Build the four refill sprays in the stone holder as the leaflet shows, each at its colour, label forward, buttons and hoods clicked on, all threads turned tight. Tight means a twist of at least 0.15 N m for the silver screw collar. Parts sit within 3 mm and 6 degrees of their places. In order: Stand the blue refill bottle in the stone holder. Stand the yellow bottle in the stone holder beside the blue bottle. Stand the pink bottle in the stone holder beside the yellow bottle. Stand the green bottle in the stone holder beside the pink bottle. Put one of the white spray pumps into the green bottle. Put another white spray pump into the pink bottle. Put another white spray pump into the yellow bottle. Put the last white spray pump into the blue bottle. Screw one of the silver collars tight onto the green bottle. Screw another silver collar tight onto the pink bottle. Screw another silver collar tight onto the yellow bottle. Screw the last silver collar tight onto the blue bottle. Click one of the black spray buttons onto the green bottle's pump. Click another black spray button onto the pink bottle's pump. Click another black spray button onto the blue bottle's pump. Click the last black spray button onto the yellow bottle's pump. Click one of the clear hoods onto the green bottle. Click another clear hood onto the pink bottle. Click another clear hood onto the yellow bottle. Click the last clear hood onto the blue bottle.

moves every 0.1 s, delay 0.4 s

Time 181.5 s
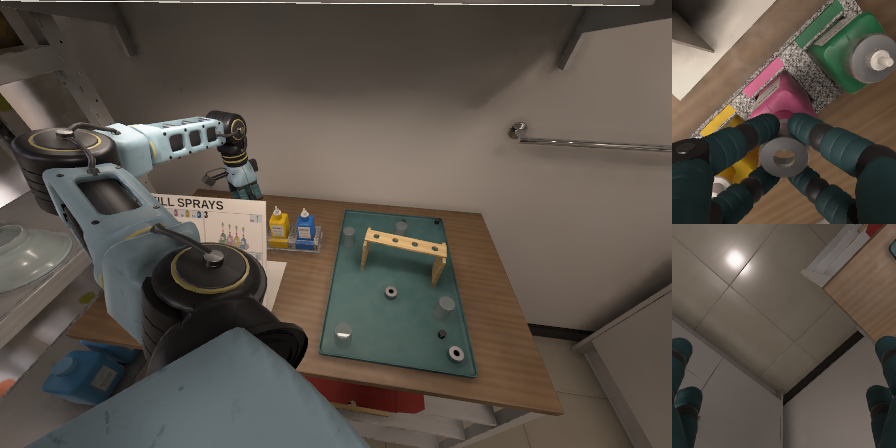C543 R628560256500600500443500582112t519434631i519566631m481566631r481434631e600519187 L440613391500600500434500575004t519510630i519489630m481490630r481510630e418542319 E555543

Li501513494m501514494r501486494
Li501513494m501514494r501486494
L499500500i501513494m501514493r501486493
L499501500i501513494m501514493r501486493
L499502500500504500500i501513494m501514493r501486493
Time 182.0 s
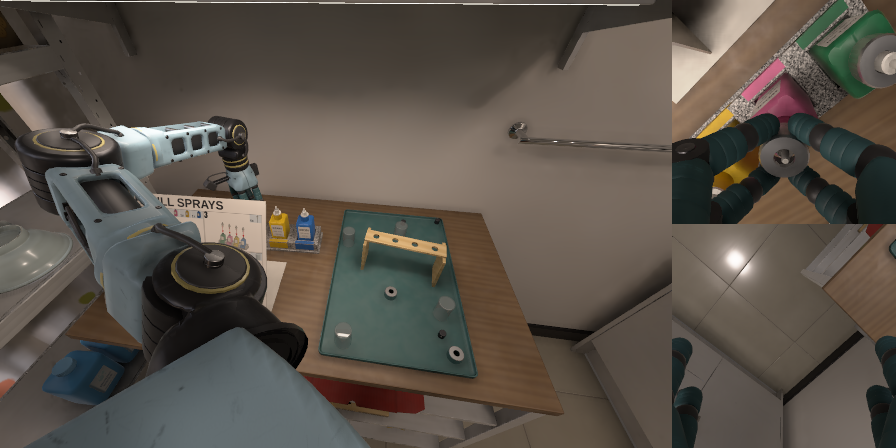C543 R628560256500600500443500582112t519434631i519566631m481566631r481434631e600519186 L440615391500600500434500575004t519510630i519490630m481490631r481510630e418542319 E555543

L500502499500511500500i501513494m501514494r501486494
L500501498500525500500i501513494m501514494r501486494
L500499498500542500500i501513494m501514494r501486493
L500499499500555500500i501513494m501514494r501486493
L500500499500562500500i502513494m502514494r502486493
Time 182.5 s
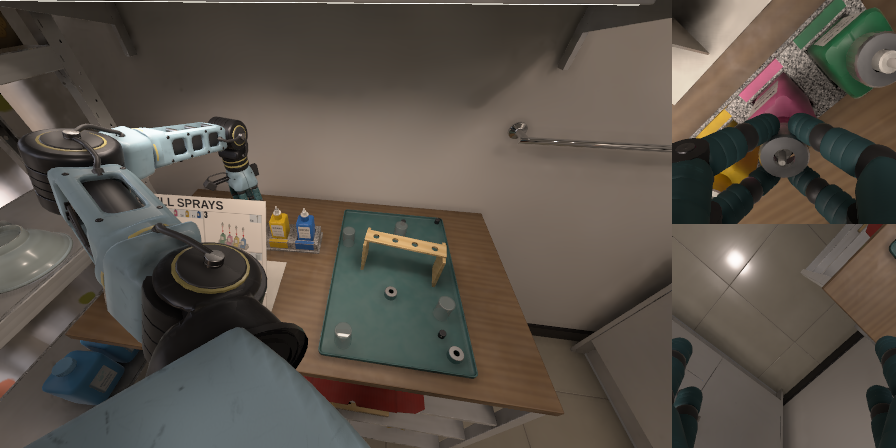C543 R628560256500600500443500582112t519434631i519566631m481566631r481434631e600519186 L440616391500600500438500578004t519510630i519490630m481491630r481510630e419542319 E555543

L500500499500564500500i502513494m502514494r502486494
L500500498500565500500i502513494m502514494r502486494
L500499498501564500500i502513494m502514494r502486494
L500499498501564500500i502513494m502514493r502486493
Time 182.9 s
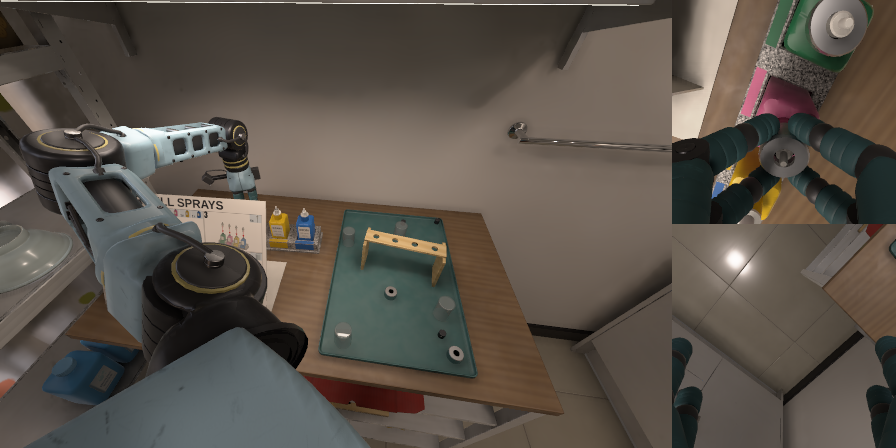C543 R628560256500600500443500582112t519434631i519566631m481566631r481434631e600519187 L440616391500600500481500598004t519510630i519490630m481490631r481510630e419542319 E555543

L499499499501564500500i502513494m502514493r502486493
L499500499500565500500i502513494m502514493r502486493
L499500499500565500500i502513494m502514494r502486494
L500500499500564500500i502513494m502514494r502486494
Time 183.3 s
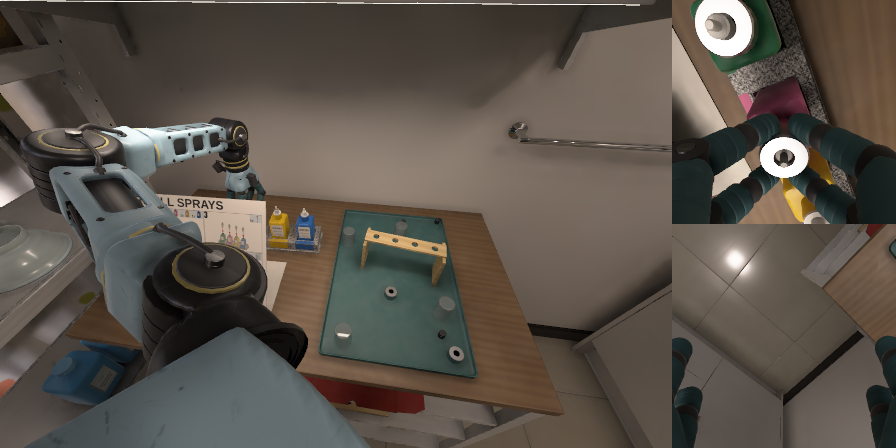C543 R628560256500600500443500582112t519434631i519566631m481566631r481434631e600519186 L440616391500600500555500583004t519510630i519490630m481490631r481510630e419542319 E555543

L500499498500564500500i502513494m502514494r502486493
L500499498500564500500i502513494m502514494r502486493
L500499498500565500500i502513494m502514493r502486493
L500500499500565499500i502513493m502514493r502486493
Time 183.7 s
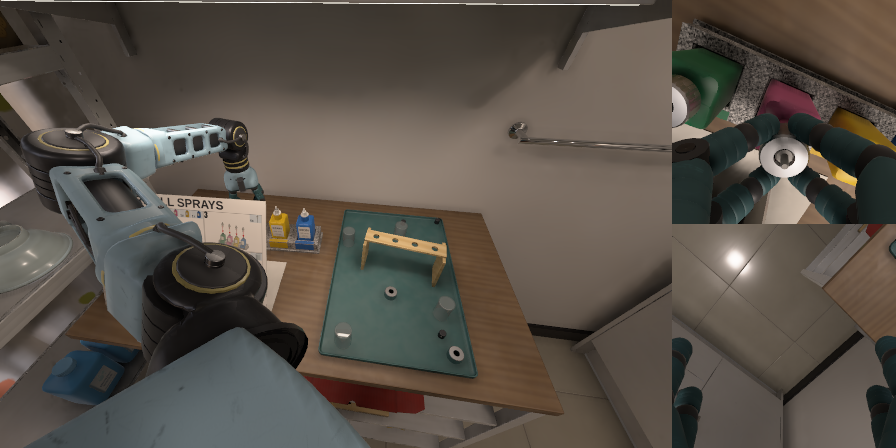C543 R628560256500600500443500582112t519434631i519566631m481566631r481434631e600519186 L440616391500600500598500521004t519510630i519490630m481490630r481510630e419542319 E555543

L500500499500564499500i502513493m502514493r502486493
L500500499500564500500i502513494m502514494r502486494
L500500499501564500500i502513494m502513494r502486493
L500500499501565500500i502513494m502513494r502486493
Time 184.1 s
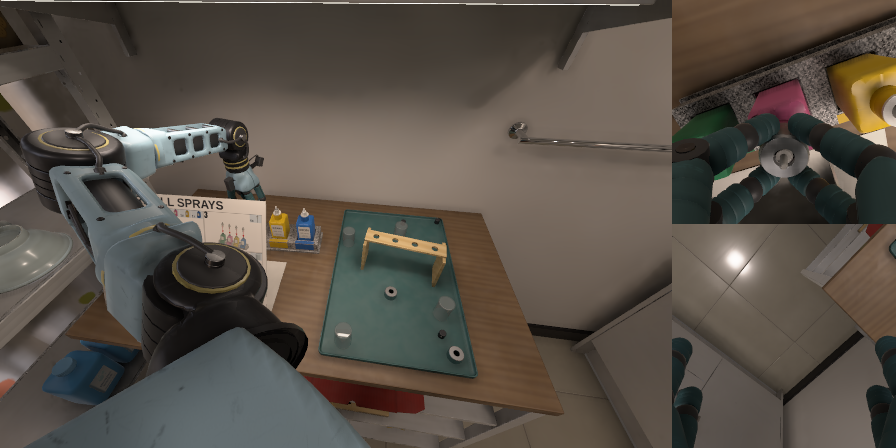C543 R628560256500600500443500582112t519434631i519566631m481566631r481434631e600519186 L440616391500600500585500447004t519510630i519490630m481490631r481510630e419542319 E555543

L500500499500553500500i502513494m502513494r502486493
L500500499500532500500i502513494m502514494r502486493
L500500499500514500500i502513494m502514494r502486493
Li502513494m502513494r502486493
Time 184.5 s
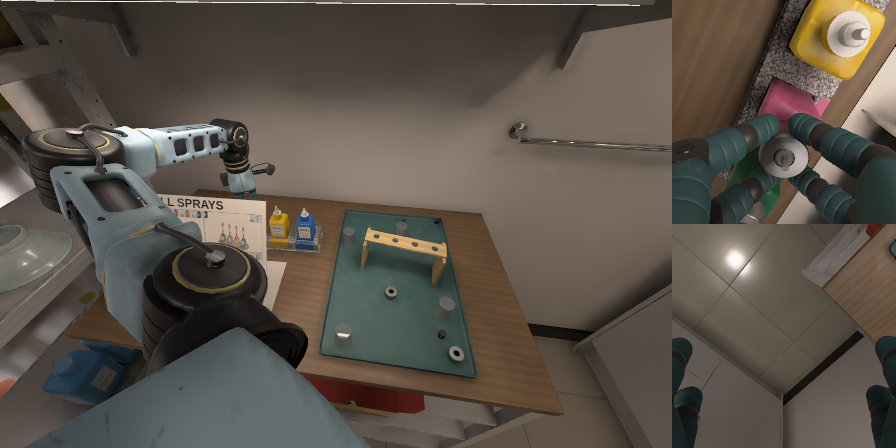C543 R628560256500600500443500582112t519434631i519566631m481566631r481434631e600519187 L440617391500600500524500403004t519510630i519489630m481491630r481510630e419542320 E555543

Li502513494m502514494r502486494
Li502513494m502514494r502486494
Lt499494498i502510496m502510496r502489496
Lt500498499i501503499m501504499r501496499
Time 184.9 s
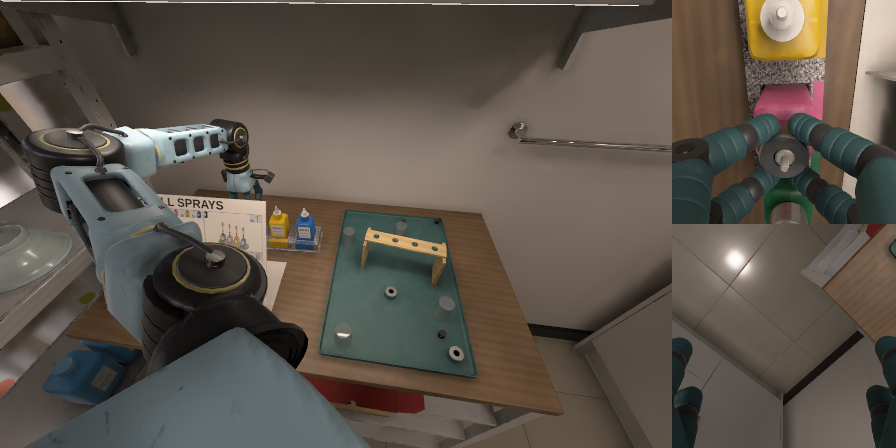C543 R628560256500600500443500582112t519434631i519566631m481566631r481434631e600519187 L440617391500600500486500401004t519510630i519489630m481491630r481510630e419542320 E555543

Lt500501500i500499500m500499500r500501500
Lt500503500i500497500m500497500r500503500
Lt500505500i500495500m500495500r500505500
Lt500507500i500493500m500492500r500506500
Lt499507500i500493500m500491500r500507500
Lt499506500i500497500m500495500r500507500
L499498498500496500500t499502500r500504500
L499498498500477500500t500499500m500501500r500500501
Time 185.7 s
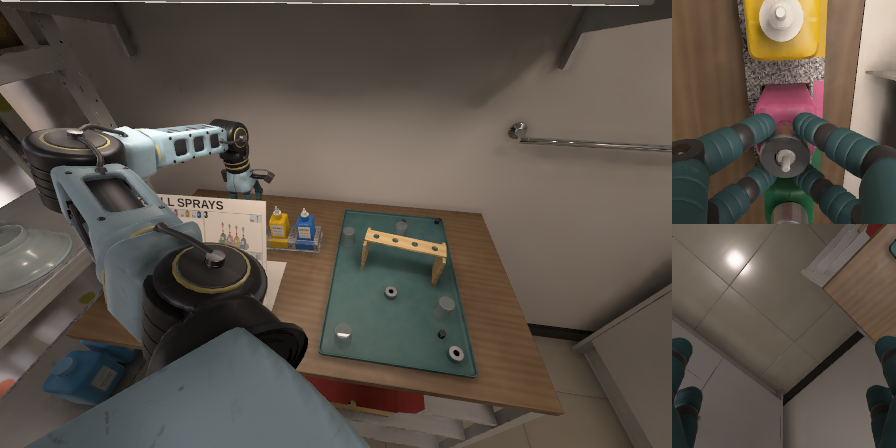C543 R628560257500600500443500582112t519434631i519566631m481566631r481434631e600519187 L440617391500600500486500401012t519514630i519486630m481487631r481514631e419542320 E555543

L500499498500456500500i500500501m500501500e501501502
L500499499500441500500r500498500
L500499499500435500500
L500499499500433500500
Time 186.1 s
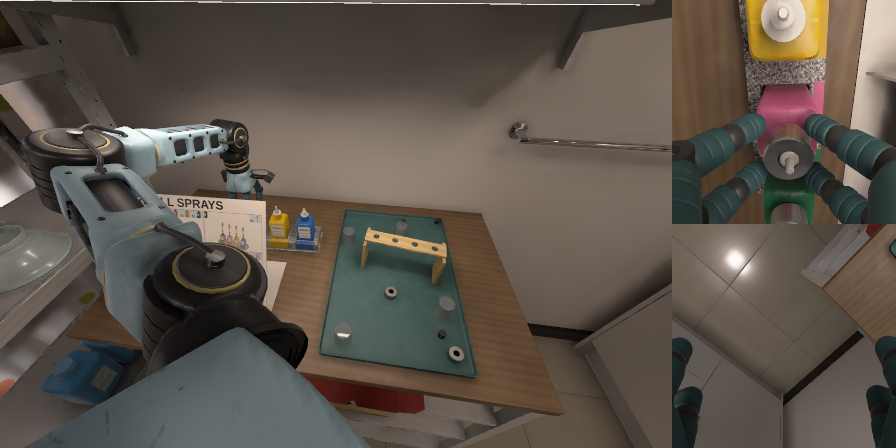C543 R628560256500600500443500582112t519434631i519566631m481566631r481434631e600519186 L440617391500600500489500401023t518520631i519481630m481481631r481521631e419542320 E555543

L500499498500432500500e501499501
L500499498501432500500
L499499498501433500500
L499499499500433500500
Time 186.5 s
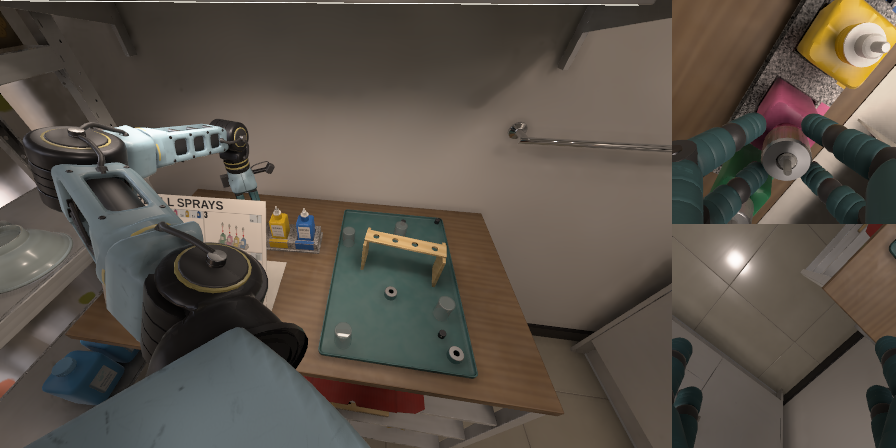C543 R628560256500600500443500582112t519434631i519566631m481566631r481434631e600519186 L440617391500600499554500416021t519518630i519481631m481482631r481519631e419542320 E555543

L500499499500433500500e501500501
L500499499500432500500
L500499499500432500500
L500499498500432500500
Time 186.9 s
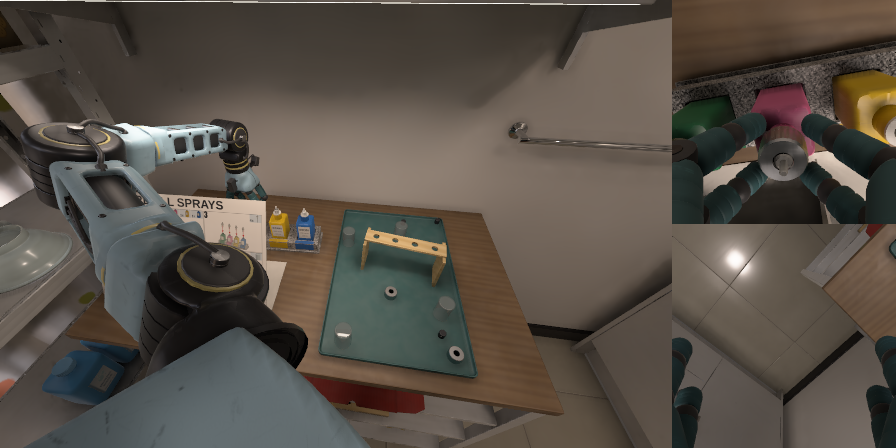C543 R628560256500600500443500582112t519434631i519566631m481566631r481434631e600519186 L440617391500600500598500481021t519518630i519481631m481482631r481519631e419541320 E555543

L500499498500433500500
L500499498500433500500
L499499499500433500500e501499501
L499499499500432500500
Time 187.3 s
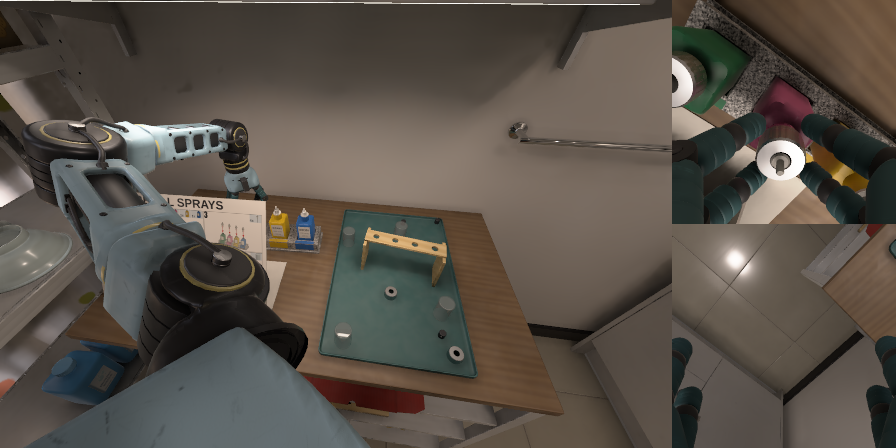C543 R628560256500600500443500582112t519434631i519566631m481566631r481434631e600519186 L440617391500600500581500558021t519518630i519481631m481482631r481519631e420540320 E555543

L500499499500432500500
L500499498500432500500
L500498498500433500500
L500499498500433500500e502498502
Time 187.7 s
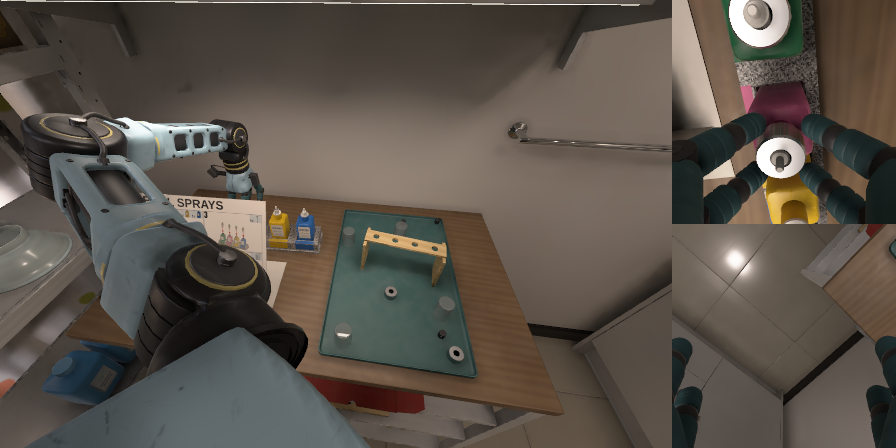C543 R628560256500600500443500582112t519434631i519566631m481566631r481434631e600519186 L440617391500600500504500600021t519518630i519481631m481482631r481519631e420538320 E555543

L500499499500433500500
L500499499500432500500
L499499499500432500500
L499499498500432499500
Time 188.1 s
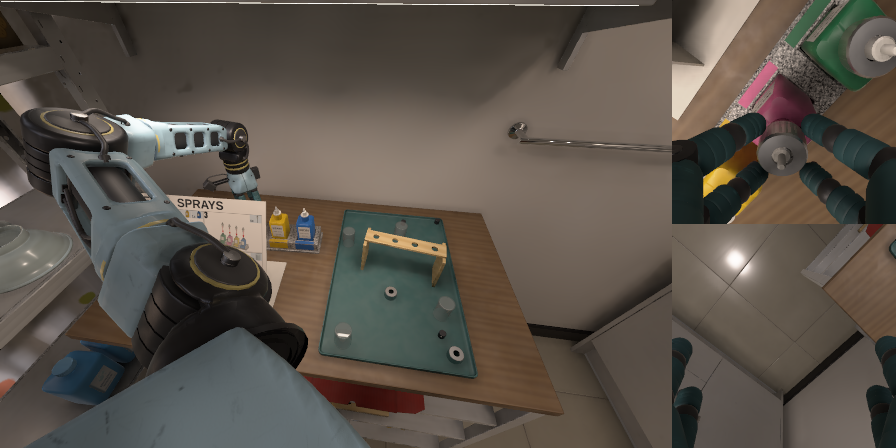C543 R628561256500600500443500582112t519434631i519566631m481566631r481434631e600519186 L440617391500600500438500578021t519518630i519481631m481482631r481519631e421537320 E555543

L500499498500433499500e502498502
L500499499500433499500
L500499499500436500500
L500499499500455500500
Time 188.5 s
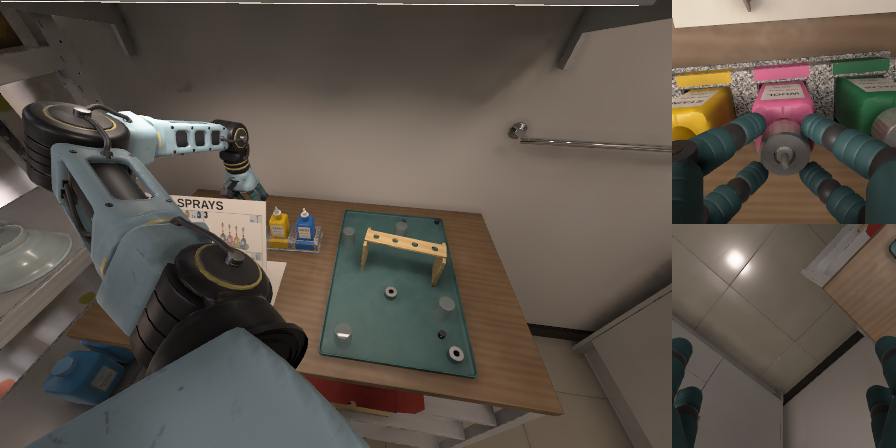C543 R628561256500600500443500582112t519434631i519566631m481566631r481434631e600519186 L439617391500600500400500499021t519518630i519481631m481482631r481519631e422535321 E555543

L500499498500476500500
hold
hold
hold
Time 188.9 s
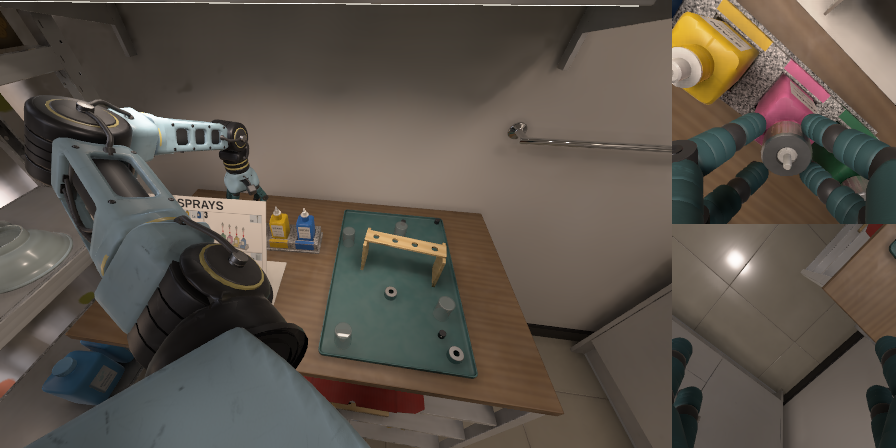C543 R628561256500600500443500582112t519434631i519566631m481566631r481434631e600519186 L439617391500600500423500436021t519518631i519481631m481482631r481519631e422534321 E555543

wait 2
Lt500496500i500505499m500504500r500496500
Li500505499
Li500505500m500504500r500496500
Lt500496500i500504500m500504500r500496500
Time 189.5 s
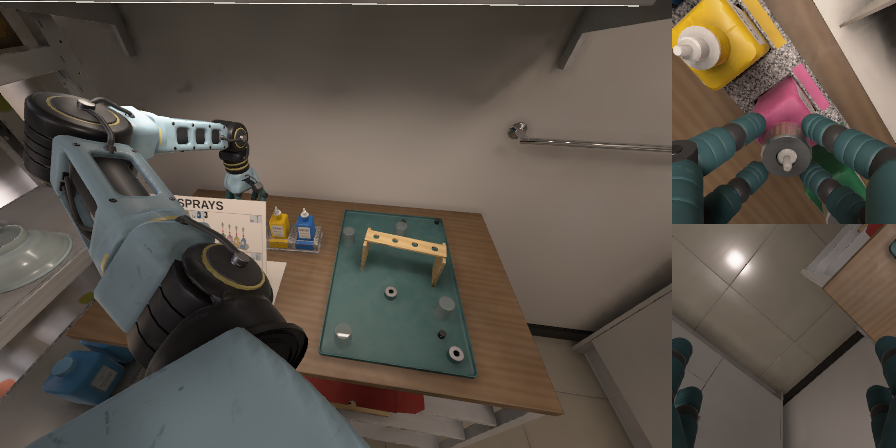C543 R628561256500600500443500582112t519434631i519566631m481566631r481434631e600519186 L440617391500600500432500427021t519518631i519481631m481482631r481519631e423533321 E555543

Li500504500m500504500r500496500
Lt500496500i500505500m500504500r500496500
Lt500499500i500502499m500502499r500498499
Lt500496498i500508497m500508497r500492497
Lt500492497i500513494m500514494r500486494
